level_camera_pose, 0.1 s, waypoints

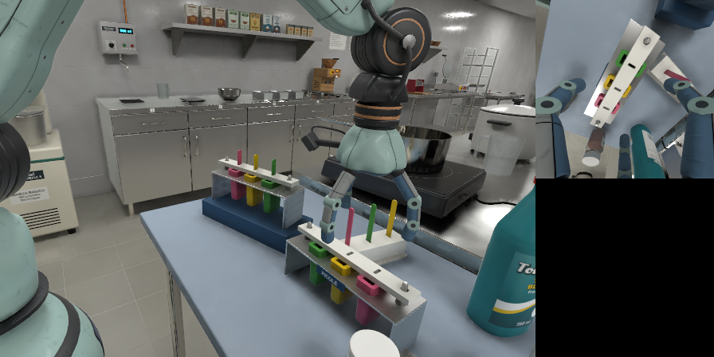R 152 225 414, 1 100 1, 82 -2 57, 121, tips 0 -68 147, 59 34 147, -59 34 147. Base. Camera 380, 1 36 93, 100 -4 0
R538556354501600501582498557121t500500500i500500500m500500500 B500500500

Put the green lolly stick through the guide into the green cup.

R539554356501600501581499559110t500504499i493496499m507496499
